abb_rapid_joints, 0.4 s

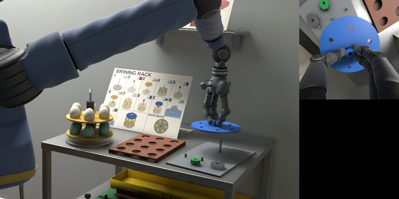R joints 118 21 -125 81 -70 29 68, 905 -149 941, 1 0 -100, 18 98 1, 20, tips 0 -22 176, 15 19 178, -15 22 178. Torso joints 563. Base. Camera -305 -1405 1358, 56 80 -20, 82 -57 4
MoveAbsJ [117.9,20.6,-124.9,80.8,-69.6,28.8,67.9], vmax, fine, tool0;
g_MoveTo 19.6;
Set_thumb [0.0,-21.6,176.3];
Set_index [15.2,19.3,177.8];
Set_middle [-15.2,21.8,178.3];
Set_torso [562.6];
Set_base [0.0,0.0,0.0];

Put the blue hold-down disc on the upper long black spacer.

MoveAbsJ [121.7,19.7,-119.7,88.5,-73.0,29.5,74.8], vmax, fine, tool0;
g_MoveTo 4.6;
Set_thumb [0.0,-10.8,172.4];
Set_index [15.2,12.3,174.8];
Set_middle [-15.2,11.9,175.3];
Set_base [0.0,-0.1,0.0];
